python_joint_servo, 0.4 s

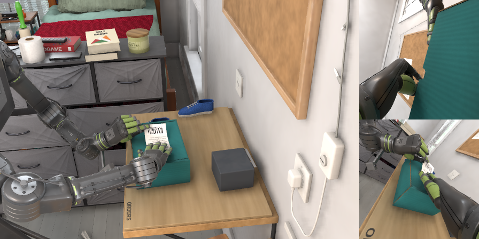R joints 63 37 -73 68 125 -53 -75, 561 -109 58, 9 34 -94, 15 93 35, 29, tips 56 104 75, 27 143 97, 4 153 102, -17 145 97, -40 121 88. L joints 21 16 -58 92 -100 -55 67, 545 46 141, 94 33 2, -19 59 -78, 0, tips 15 -38 123, 17 -50 125, 7 -44 67, -10 -42 60, -22 -40 54. Torso joints 425. Base. Camera 606 -1096 836, 4 86 -51, 100 -7 -4
right.servo_j([1.108, 0.652, -1.272, 1.188, 2.181, -0.924, -1.316])
right.gripper.move(0.029)
right.move_thumb(0.056, 0.104, 0.075)
right.move_index(0.027, 0.143, 0.097)
right.move_middle(0.004, 0.153, 0.102)
right.move_ring(-0.017, 0.145, 0.097)
right.move_little(-0.040, 0.121, 0.088)
left.servo_j([0.374, 0.284, -1.011, 1.614, -1.739, -0.965, 1.161])
left.gripper.move(0.000)
left.move_thumb(0.015, -0.038, 0.123)
left.move_index(0.017, -0.050, 0.125)
left.move_middle(0.007, -0.044, 0.067)
left.move_ring(-0.010, -0.042, 0.060)
left.move_little(-0.022, -0.040, 0.054)
torso.move(0.425)
base.move(0.000, 0.000, 0.000)

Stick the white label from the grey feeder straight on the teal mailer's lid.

right.servo_j([1.079, 0.633, -1.263, 1.154, 2.180, -0.921, -1.352])
right.move_thumb(0.056, 0.104, 0.074)
right.move_ring(-0.018, 0.144, 0.098)
right.move_little(-0.040, 0.123, 0.085)
left.servo_j([0.374, 0.283, -1.011, 1.613, -1.739, -0.965, 1.162])
left.move_thumb(0.016, -0.041, 0.122)
left.move_index(0.017, -0.047, 0.124)
left.move_middle(0.007, -0.044, 0.066)
left.move_little(-0.021, -0.040, 0.054)
